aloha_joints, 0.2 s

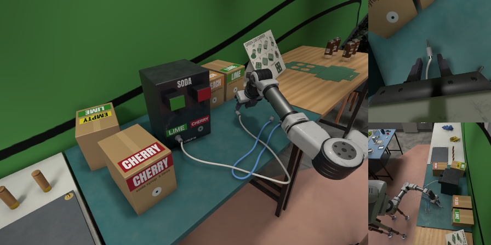R joints -77 79 75 110 97 74 -3, 773 132 68, 48 -26 -83, -48 -88 0, 38. Torso joints 576. Camera 309 875 559, 65 -53 -55, -67 -73 -9
[-1.346, 1.383, 1.310, 1.927, 1.686, 1.294, -0.046, 0.34, 0.576]

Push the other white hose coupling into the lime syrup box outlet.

[-1.340, 1.378, 1.316, 1.920, 1.693, 1.288, -0.044, 0.34, 0.576]
